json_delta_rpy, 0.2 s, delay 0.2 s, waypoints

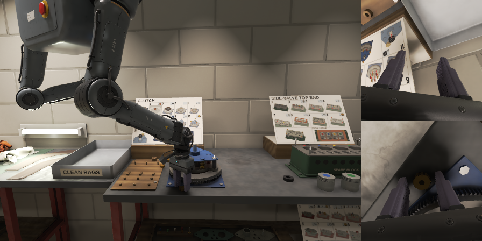R 230 -312 15, 0 -1 -100, 18 98 -1, 43. L 366 198 259, 32 -5 -95, 14 99 0, 52. Base. Camera -397 -722 419, 82 54 -18, 55 -84 -2

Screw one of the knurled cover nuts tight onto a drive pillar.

{"right": {"position": {"x": 0.2, "y": 0.7, "z": -3.9}, "rotation": {"roll": 0.6, "pitch": -0.4, "yaw": -0.5}, "grip": 0.04}, "left": {"position": {"x": -0.1, "y": 0.2, "z": 0.4}}, "base": {"forward": 0.0, "left": 0.0, "turn_left": 0.1}}
